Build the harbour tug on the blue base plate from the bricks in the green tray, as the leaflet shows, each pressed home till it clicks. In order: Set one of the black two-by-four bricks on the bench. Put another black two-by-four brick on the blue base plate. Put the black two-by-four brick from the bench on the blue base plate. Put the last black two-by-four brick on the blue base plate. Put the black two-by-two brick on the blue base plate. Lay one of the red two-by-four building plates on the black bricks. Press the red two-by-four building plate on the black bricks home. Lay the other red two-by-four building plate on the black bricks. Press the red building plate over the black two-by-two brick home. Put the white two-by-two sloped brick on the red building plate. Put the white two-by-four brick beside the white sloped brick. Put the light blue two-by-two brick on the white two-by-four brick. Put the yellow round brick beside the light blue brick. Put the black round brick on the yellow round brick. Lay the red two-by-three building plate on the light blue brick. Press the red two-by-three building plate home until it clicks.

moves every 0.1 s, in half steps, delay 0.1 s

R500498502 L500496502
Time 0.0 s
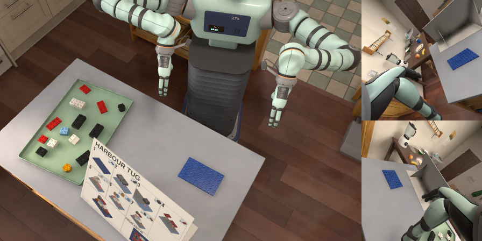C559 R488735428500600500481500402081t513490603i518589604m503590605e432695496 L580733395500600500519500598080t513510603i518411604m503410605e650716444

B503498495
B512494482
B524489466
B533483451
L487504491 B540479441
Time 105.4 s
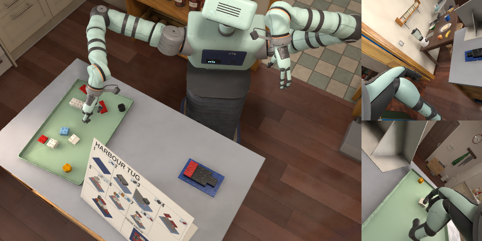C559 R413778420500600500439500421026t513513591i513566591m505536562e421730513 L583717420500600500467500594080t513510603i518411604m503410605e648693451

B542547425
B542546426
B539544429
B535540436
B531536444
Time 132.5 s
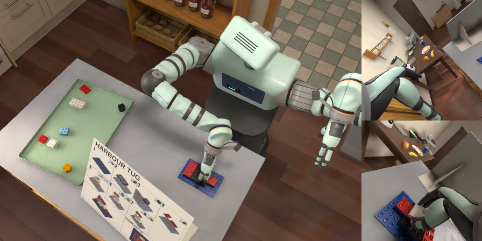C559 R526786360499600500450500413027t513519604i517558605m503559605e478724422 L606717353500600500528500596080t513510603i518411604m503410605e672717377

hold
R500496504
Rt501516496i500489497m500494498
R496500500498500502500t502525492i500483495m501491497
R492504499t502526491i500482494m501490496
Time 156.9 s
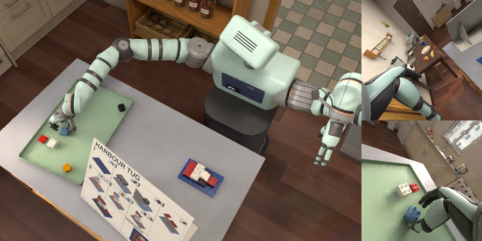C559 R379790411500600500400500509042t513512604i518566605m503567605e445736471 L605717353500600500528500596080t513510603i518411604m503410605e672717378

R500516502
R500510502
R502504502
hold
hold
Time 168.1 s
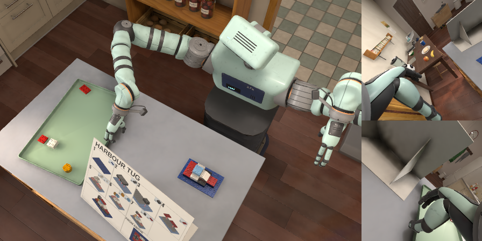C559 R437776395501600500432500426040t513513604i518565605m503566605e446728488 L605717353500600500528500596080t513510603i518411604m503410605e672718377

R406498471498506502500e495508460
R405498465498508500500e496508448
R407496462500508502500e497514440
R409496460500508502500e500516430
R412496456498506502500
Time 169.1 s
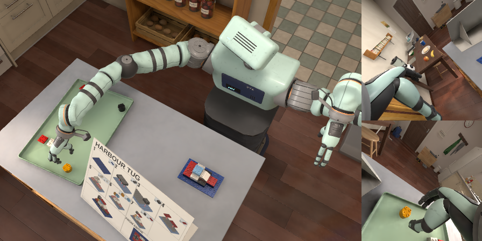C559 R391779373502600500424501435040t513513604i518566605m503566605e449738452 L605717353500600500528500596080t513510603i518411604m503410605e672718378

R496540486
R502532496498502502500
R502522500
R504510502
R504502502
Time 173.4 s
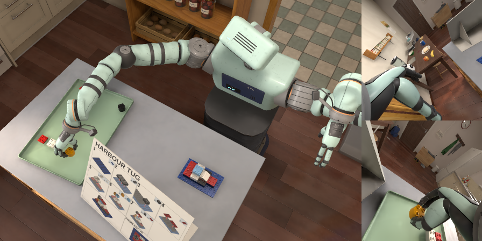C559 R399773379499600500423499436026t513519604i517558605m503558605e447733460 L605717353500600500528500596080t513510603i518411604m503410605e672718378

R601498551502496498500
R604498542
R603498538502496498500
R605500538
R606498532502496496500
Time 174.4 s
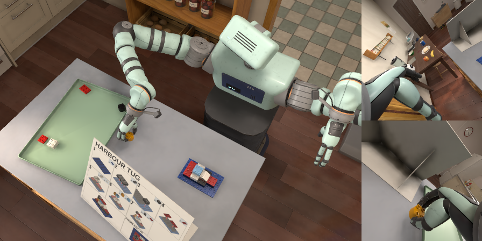C559 R455773393499600500427499431026t513520604i518558605m504558605e447724482 L605717353500600500528500596080t513510603i518411604m503410605e672717377

R602498456500496500500
R600498458
R600498458500496498500
R600498458500496498500
R598498458500496500500
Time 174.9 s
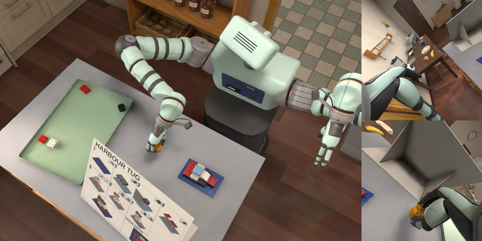C559 R482773381500600500429500429026t513520604i518558605m504558605e452719459 L605717353500600500528500596080t513510603i518411604m503410605e672717377

R594498461
R584498464t502513497m500495498
R573500469498498498500
R560506477498496498500
R544512483
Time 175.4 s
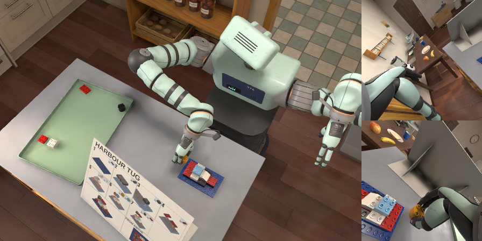C559 R506774370499600501431500428026t513519604i518558605m504558605e466714438 L606717353500600500528500596080t513510603i518411604m503410605e672717377

R527516491
R514516496
hold
hold
R498498504
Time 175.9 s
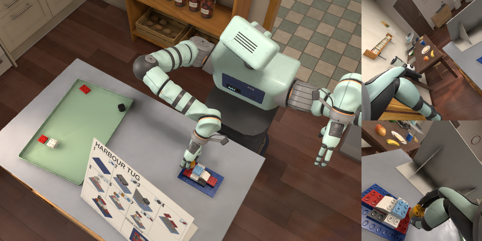C559 R511778368500600500431500427026t513519604i518558605m504558605e471716432 L606717353500600500528500596080t513510603i518411604m503410605e672717377

hold
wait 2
R498496502
R496496500
R496498502
hold
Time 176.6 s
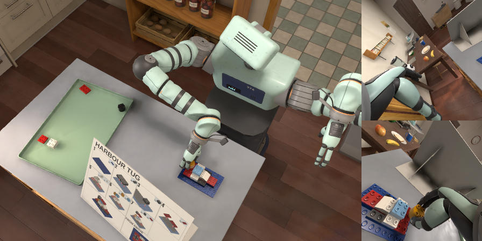C559 R511778368500600500431500427026t513519604i518558605m504558605e471716432 L606717353500600500528500596080t513510603i518411604m503410605e672717378

hold
R498508504
R498520504t502520494i499487496m500494498
R498526504500500498500t503525492i499483495m500492497
R498526504t503526492
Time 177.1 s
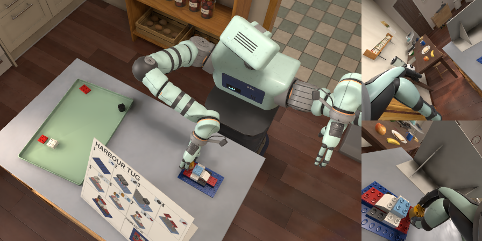C559 R511781368500600500431500427025t513520604i518557605m503558605e471717431 L606717353500600500528500596080t513510603i518411604m503410605e672717377

R500522502498500498500m500491497
R500516504t502525491
R502506502
R504500500
hold
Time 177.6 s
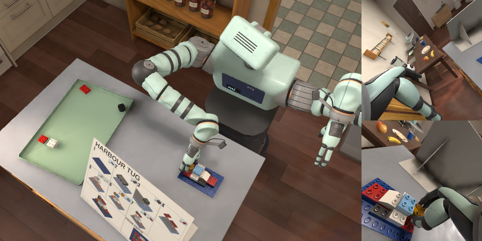C559 R511786368501600499431500427024t514521604i517558605m503557605e470721430 L606717353500600500528500596080t513510603i518411604m503410605e672717378

R500498502
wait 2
R500498504498498500500
R503498506498496500500
R500500504498496500500
R500502502
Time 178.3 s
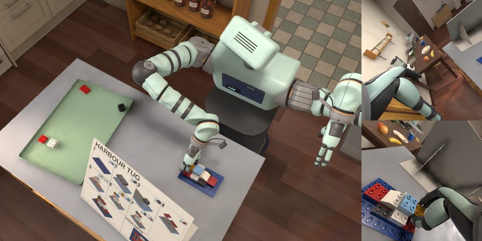C559 R512787368501600499433499426024t514521604i517558605m503557605e470721430 L606717353500600500528500596080t513510603i518411604m503410605e672717377

R500506504
R500508504t501524491i500482494m501491497
R498510502
R498514502
R500516502
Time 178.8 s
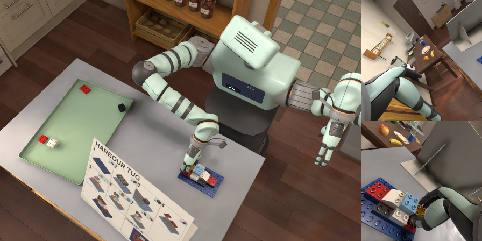C559 R511788368500600498433499426024t514521604i518558605m503557605e470722430 L606717353500600500528500596080t513510603i518411604m503410605e672717378

R500514502
hold
hold
R498508504t501519494i498487496m501494498
R498504504t500507499i499496499m500498500
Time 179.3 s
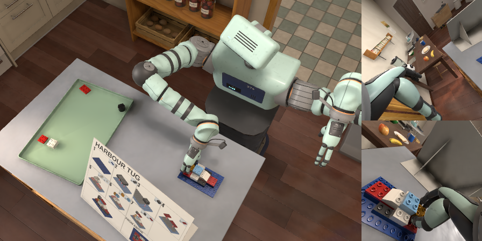C559 R511788368500600498433499426024t513521604i519557605m503557604e470723429 L606717353500600500528500596080t513510603i518411604m503410605e672717377

R500500504t500499500i500501500m500501500
R500498504t500499500i501501500m500501500
Rt500498500i501501500m500502500
R500496504t500498500i500502500m500502500
R500490504t500494500i500505500m500506500
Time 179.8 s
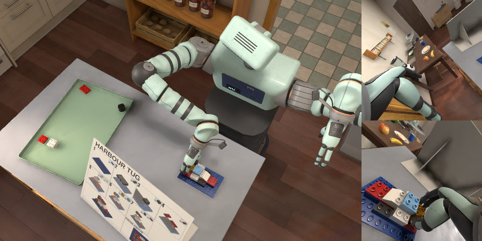C559 R511788368501600498433499426029t513518604i519560605m503560605e470722430 L605717353500600500528500596080t513510603i518411604m503410605e671718377

R500482502i499507500m500506500
R498472502i499504500m500504500
R498466504i499502500
R495462509
R488460516
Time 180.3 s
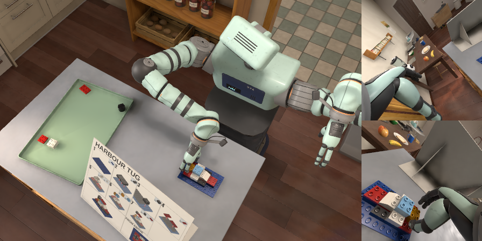C559 R511782368501600498433499426040t513513604i518565605m503565605e470719431 L606717353500600500528500596080t513510603i518411604m503410605e672717377

R468464534500502500500
R450472552500504500500
R435484566500506500500
R430492573502508502500
R428498575502508502500
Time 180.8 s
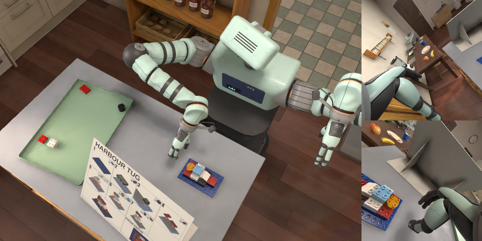C559 R499776380501600498431499428040t513513604i518565605m503565605e462715445 L606717353500600500528500596080t513510603i518411604m503410605e672717377

R428498575502508500500
R428498575502508500500
R428498575502508502500
R428498575502506502500
R428498575502506500500
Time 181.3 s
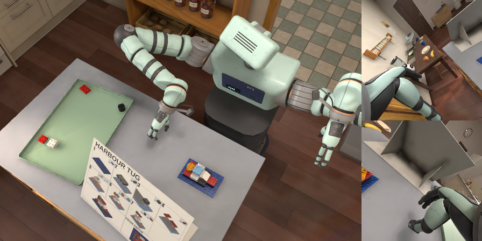C559 R480775400500600498426499433040t513513604i518565605m503565605e450717471 L605717353500600500528500596080t513510603i518411604m503410605e672718378

R428498575502508500500
R428498575502508502500
R430498573502508502500
R430498573502508500500
R430498573502508500500
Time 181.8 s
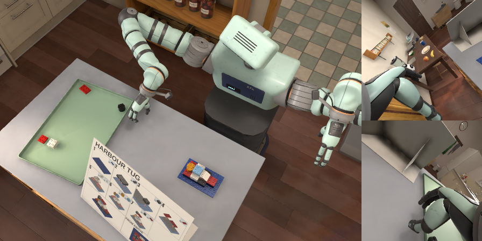C559 R460775420500600499422499438040t513513604i518565605m503565605e450725502 L605717353500600500528500596080t513510603i518411604m503410605e672718377

R430498573502508502500
R434500570502506502500
R437504566502506500500e535524562
R448518554500506500500
R460532541500506502500
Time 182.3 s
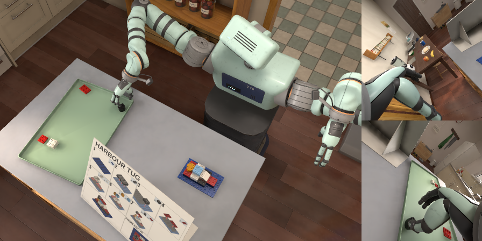C559 R441777438501600500418500443040t513513604i518565605m503565605e460731526 L605717353500600500528500596080t513510603i518411604m503410605e672717377

R477538527
R490538515500504500500
R497528506
R498520504
hold
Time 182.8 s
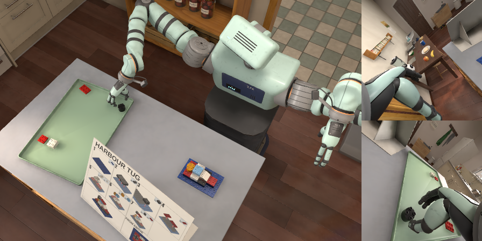C559 R436787443500600500416500445040t513513604i518565605m503565605e464733531 L605717353500600500528500596080t513510603i518411604m503410605e672717377

R502500502
hold
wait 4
R502496500
hold
hold
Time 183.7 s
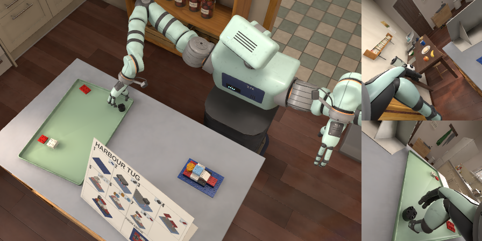C559 R436788443500600500416500445040t513513604i518565605m503565605e464733530 L605717353500600500528500596080t513510603i518411604m503410605e672717377

R502498502
hold
R502502500
R499512494
R497520492502498502500
R500524496
R500520498
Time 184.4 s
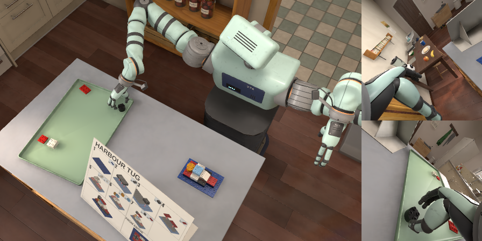C559 R436791442500600500417500445040t513513604i518565605m503565605e462732528 L605717353500600500528500596080t513510603i518411604m503410605e672717377

R500514500
R500508502
R502502502
hold
hold
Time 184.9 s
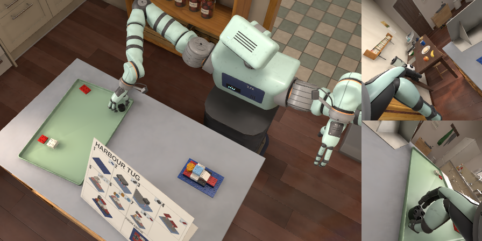C559 R436795442500600501417500445040t513513604i518565605m503565605e461732527 L605717353500600500528500596080t513510603i518411604m503410605e672717377

Rt499503500i500497500m501498500
Rt499505500i500495500m501496500
hold
Ri500495500m500496500
Rt500503500i500495500m500496500
Rt500503500m500496500
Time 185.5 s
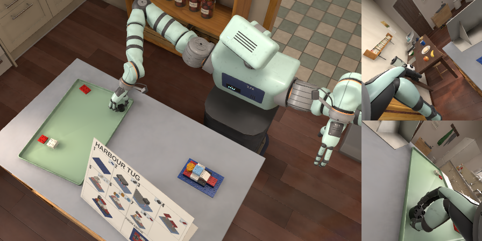C559 R436795442500600501417500445031t512517604i518560605m504561605e461732527 L605717353500600500528500596080t513510603i518411604m503410605e672717377

Ri500495500m500496500
Rt500498501i500501500m500496501
Rt500501500i500498499m500501500
Rt501508499i500496499m500500499
Rt501514497i499492498m500499498
Rt501510498i499494499m500498499
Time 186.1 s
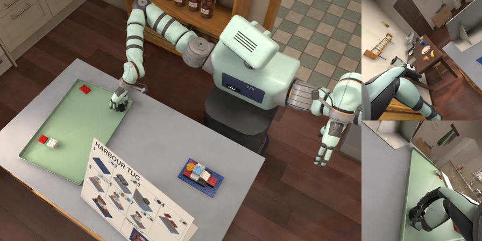C559 R436795442500600501417500445027t513518604i518557605m504558605e461732527 L605717353500600500528500596080t513510603i518411604m503410605e672717377

Rt501509498i499493498m500496499
R502488500i500492498
R502478502e500508504
R500466502t501510498
R502452502m500497500
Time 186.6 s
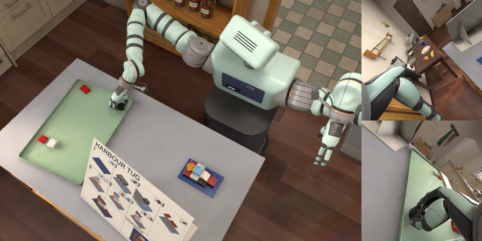C559 R436792442499600501417500445026t513518604i518557605m504557604e461732528 L605717353500600500528500596080t513510603i518411604m503410605e672717377

R506434497500496500500t501511498
R513420488500490500500
R535428468500486500500t501513498i499492498
R556448447500484500500t501513497i499491498m500496499
R569472434500482500500
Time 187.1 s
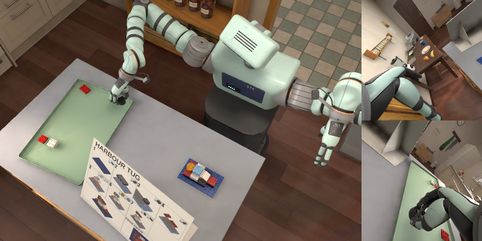C559 R441775436499600500421500438026t513519604i518557605m503557605e461732527 L605717353500600500528500596080t513510603i518411604m503410605e672717378

R574488429500482500500
R574496429500482500500
R574496429498482500500
R576496429498482498500
R576496429500482498500e480472400
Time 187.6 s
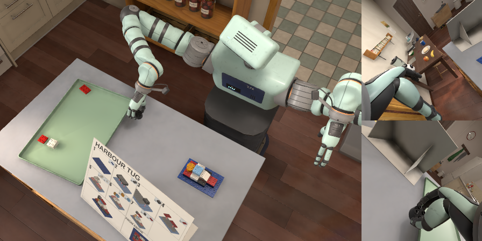C559 R461773417499600501433500426026t513519604i518557605m503557605e451726507 L605717353500600500528500596080t513510603i518411604m503410605e672717377

R574498427500482500500
R574496429498482500500
R576496429498482498500
R576498429498482498500
R574498429498482500500
